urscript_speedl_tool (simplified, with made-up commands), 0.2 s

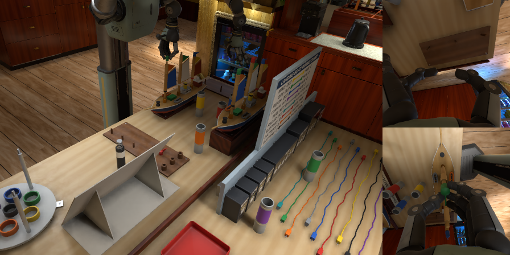R -73 566 1438, -6 100 3, -81 -6 59, 0, tips 0 -11 144, 23 11 146, 0 6 146, -23 5 147. L 303 656 1688, 0 100 0, -56 0 83, 32, tips 0 26 129, 23 -103 129, 0 -24 131, -23 -103 129. Base. Camera 1726, 4 57 82, 100 -7 0

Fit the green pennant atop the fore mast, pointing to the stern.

right: speedl(in_tool([0.003, 0.003, 0.017, 0.00, 0.00, 0.00]), a=5)
right: rq_move(255)
right: set_thumb([0.000, 0.000, 0.000])
right: set_index([0.000, 0.000, 0.000])
right: set_middle([0.000, 0.000, 0.000])
right: set_ring([0.000, 0.000, 0.000])
left: speedl(in_tool([-0.002, 0.001, 0.001, 0.00, 0.00, 0.00]), a=5)
left: rq_move(191)
left: set_thumb([0.000, 0.000, 0.000])
left: set_index([0.000, 0.000, 0.000])
left: set_middle([0.000, 0.000, 0.000])
left: set_ring([0.000, 0.000, 0.000])
set_base([0.000, 0.000, 0.00])
